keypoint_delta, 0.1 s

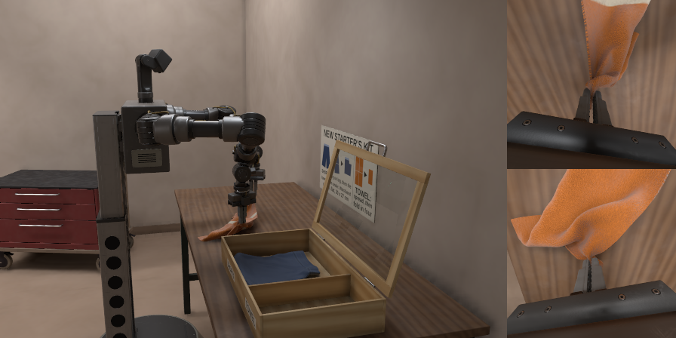R -51 630 1850, 0 100 0, 87 0 50, 3. L -3 608 2196, 1 100 0, -97 1 23, 7. Base. Camera 717, 0 22 98, 100 1 0

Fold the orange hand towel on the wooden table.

R505467492503500502495500498 L490465503500500499492501504 B500500500
